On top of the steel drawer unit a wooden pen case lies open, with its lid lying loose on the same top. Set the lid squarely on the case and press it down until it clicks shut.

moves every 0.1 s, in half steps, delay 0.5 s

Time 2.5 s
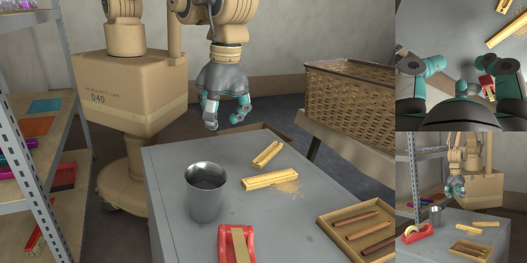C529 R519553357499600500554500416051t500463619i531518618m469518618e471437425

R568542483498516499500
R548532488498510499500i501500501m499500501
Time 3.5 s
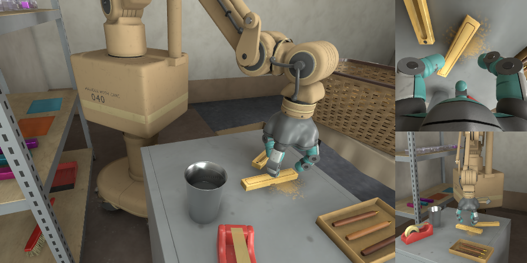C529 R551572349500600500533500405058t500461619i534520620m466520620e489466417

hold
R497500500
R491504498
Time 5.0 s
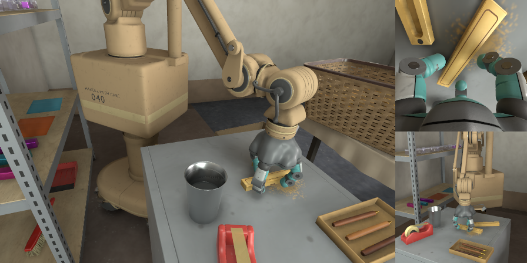C529 R545584348500600500533500406051t500464620i531518620m469518620e488472413

Rt500522482i475485473m526485473
Rt500523482i478487477m522487477
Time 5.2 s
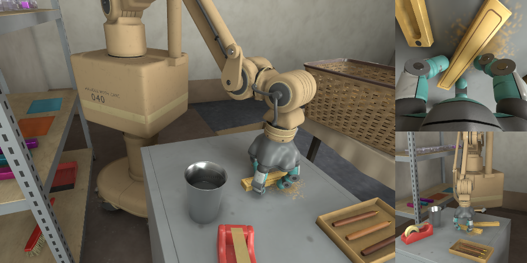C529 R545585348500600500533500405039t500470620i526515620m474515620e488473413

Rt500524483
R500496500i484491484m516491484
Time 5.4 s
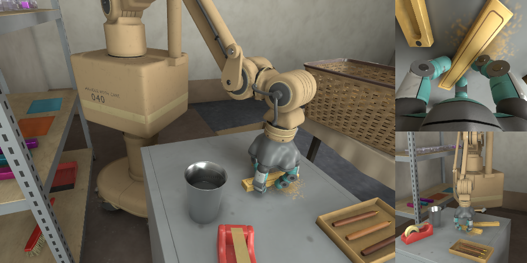C529 R545585348500600500533500406034t500472621i524514621m476514621e488473413

R500484503i486491485m514491485
R501468506500496500500
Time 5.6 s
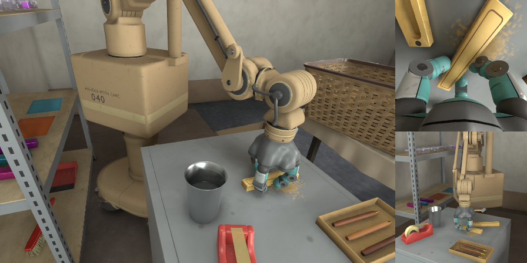C529 R545585348500600500533500405027t500470620i518511616m482511616e488473413

R508452519500488500500
R515446533500480500500
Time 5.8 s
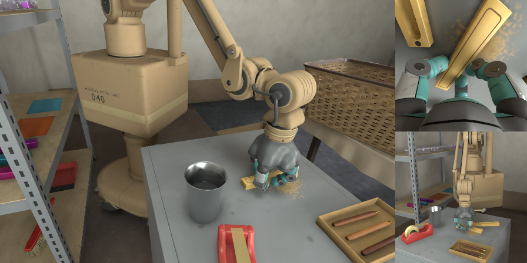C529 R545585348500600500533500405023t500468620i515509614m485509614e488473413

R519458546500474500500
R521478553500468500500i486491486m514491486
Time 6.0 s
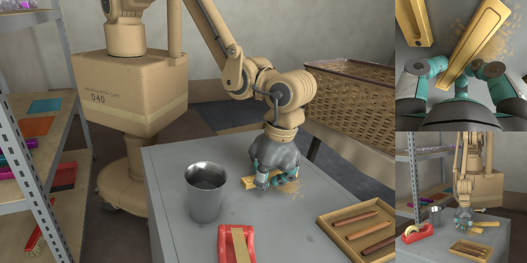C529 R545584348500600500533500405023t500468620i515509614m485509614e488472414

R524492556500466500500i486490486m513490486
R524500556500466500500i487490486m513490486
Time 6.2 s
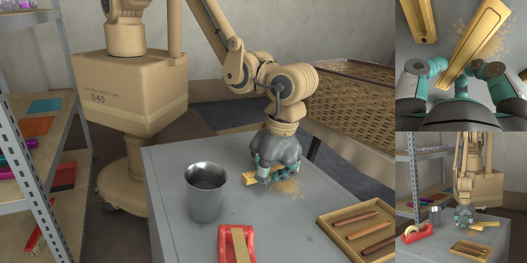C529 R545579349500600500537500407023t500468620i515509614m485509614e488468415

R523506554500468500500t500527482i487490485m513490485
R522512552500472500500t500526483i484491483m516491483
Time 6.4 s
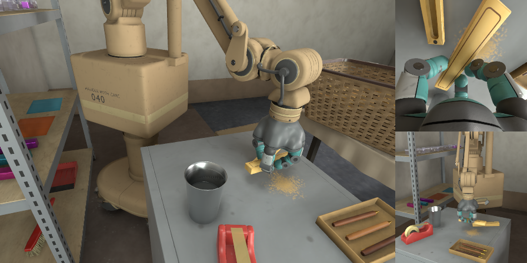C529 R547574353500600500543500410023t500468620i515509614m485509614e488465417

R517516542502480501500
R510516529502486501500
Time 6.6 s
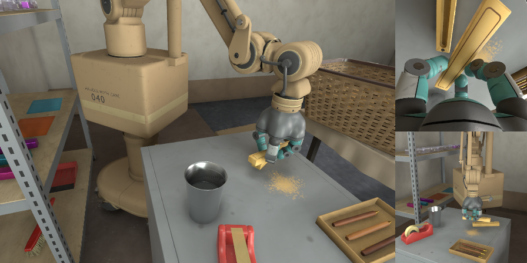C529 R550573360500600500557500418023t500468620i515508614m485508614e490460421

R504510514
hold
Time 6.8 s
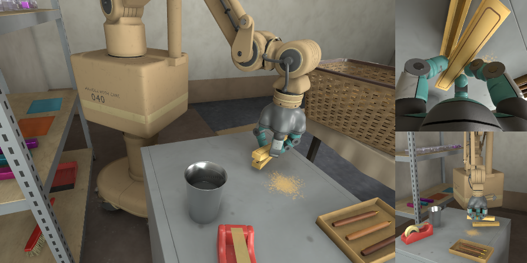C529 R553574367500600500567499426023t500468620i515508615m485508614e492459424

hold
hold
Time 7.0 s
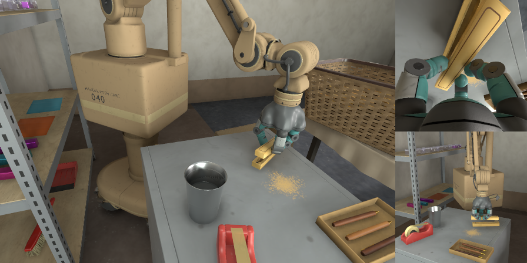C529 R555575371500600500573500431023t500468620i515508615m485508614e494459426

R494504498
R491510495502500501500
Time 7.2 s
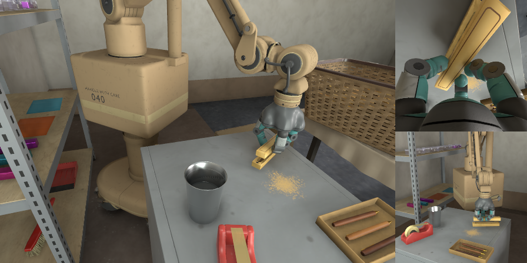C529 R556577373500600500575500434023t500468620i515508615m485508614e494460426

R493512497
R494514498
R496510499
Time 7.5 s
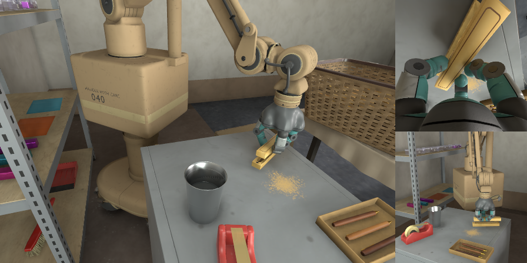C529 R556577373500600500575500434023t500468620i515508615m485508614e494460426

R497508500
R500506500
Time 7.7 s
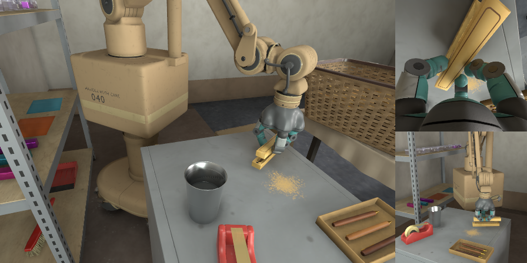C529 R555577373500600500575500434023t500468620i515508615m485508614e494460426

R500506500
R500506500
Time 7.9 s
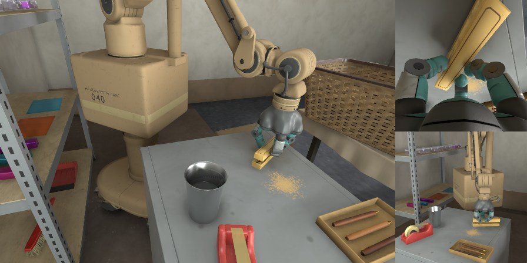C529 R554579373499600501575501434023t500468620i515508615m485508614e494461425

R500508500
R500510500
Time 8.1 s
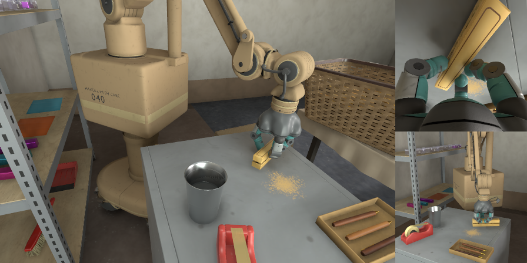C529 R554580372499600501575501434023t500468620i515508615m485508614e495462425

R500512500
hold
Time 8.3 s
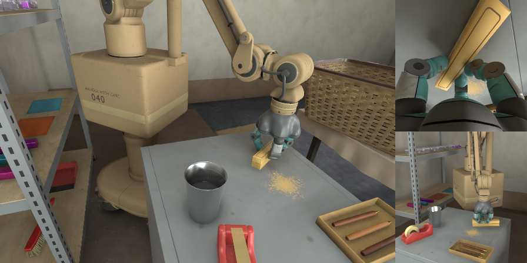C529 R554581372499600501575501434023t500468620i515508615m485508615e495463425

hold
R500506500t500524486i487492486m513492486
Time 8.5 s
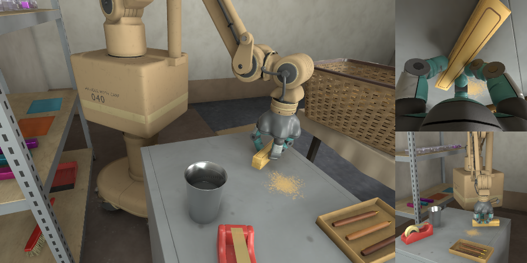C529 R554581372499600501575501434023t500468620i515508615m485508615e495463424

R500500500t500516492i495497495m505497495
Rt500503498i510506503m490506503
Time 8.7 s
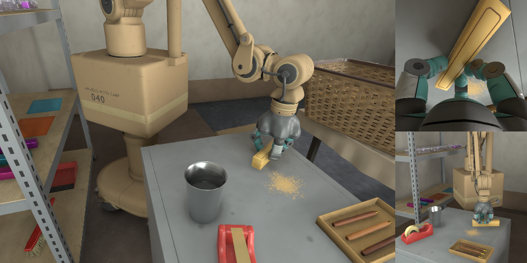C529 R554581372499600501575501434023t500468620i515508614m485508614e495463424

R499500502t500496500i517510505m483510505
Rt500496500i520511506m480511506
Rt500495500i518510504m482510504
Rt500498500i508505502m492505502
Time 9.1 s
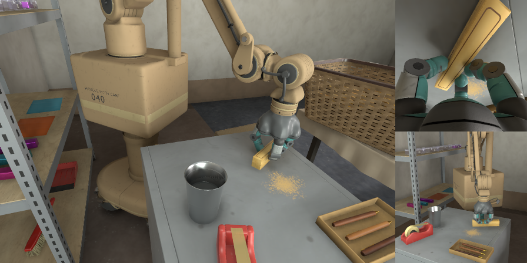C529 R554581372499600501575502434023t500468620i514508614m486508614e495463424

R500496500t500499500i502501500m498501500
R500484500t500497500i502501500m499501500
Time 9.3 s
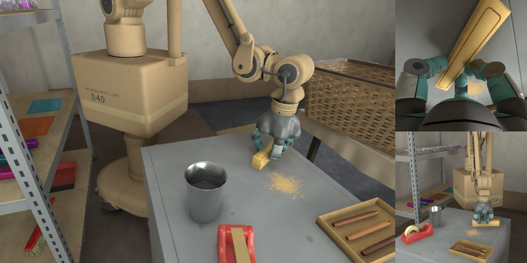C529 R554581372499600501575501434024t500467620i515509614m485509614e495463424

R500468500t500493500i504502500m496502500
R499448502t500490500i507504500m493504500
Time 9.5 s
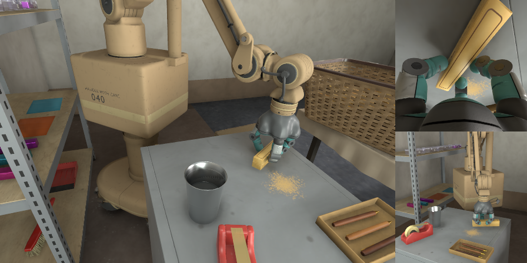C529 R554581373499600501575501434042t500465619i526515618m474515618e495463424

R497432503i507504500m493504500
R492426507
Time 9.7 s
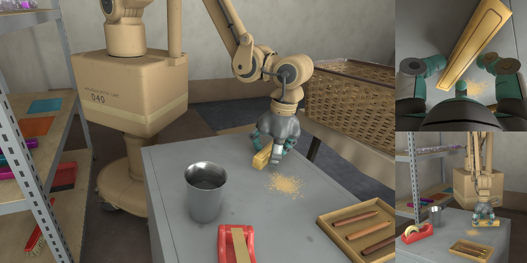C529 R554581373499600501575501434055t500463619i534519620m466519620e495463424

R487428510
R487444510t500499500
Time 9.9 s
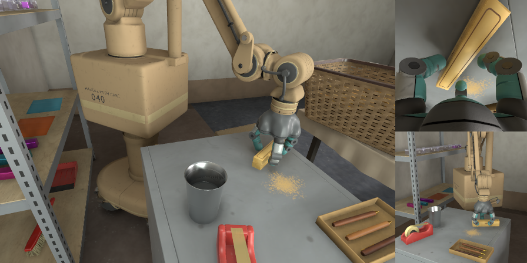C529 R554579372499600501575501434057t500462619i534520620m466519620e494460425

R490464510
R495482506
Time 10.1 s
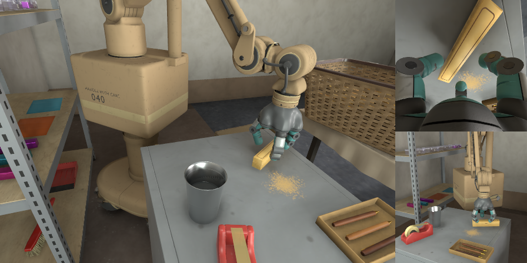C529 R554573373499600501575501434066t500456620i537522620m463522620e492455427

hold
hold
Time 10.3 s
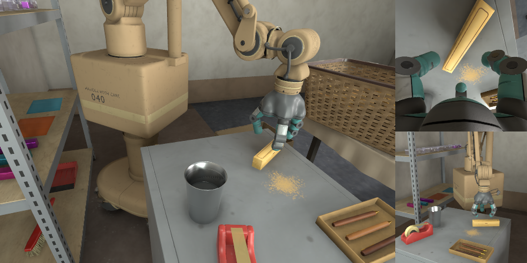C529 R553564373499600501575501434072t500453620i540523620m460523620e489449429

hold
hold
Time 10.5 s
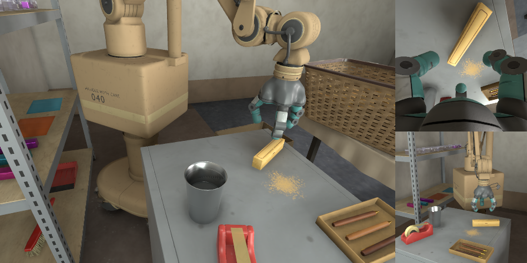C529 R552560374499600501575501434074t500453620i541524620m459524620e488447430

hold
hold
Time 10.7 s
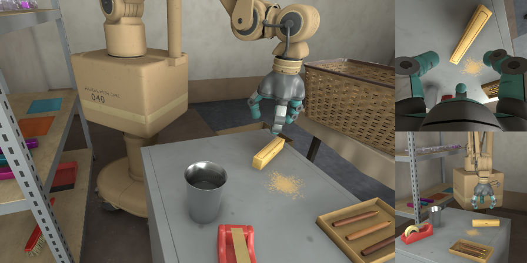C529 R551557375499600501575501434074t500453619i541524620m459524620e487445431

hold
hold
